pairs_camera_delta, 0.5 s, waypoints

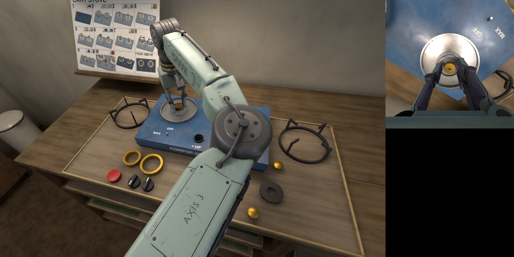R -55 -92 687, 7 67 74, -92 32 -20, 34. Base. Camera 554, -8 -67 -74

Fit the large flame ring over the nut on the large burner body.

position x=-4 y=-13 z=-20 rotation rx=-0.6 ry=-5.3 rz=-5.8 grip=+39 | base forward=+0 left=+0 turn_left=+0.0
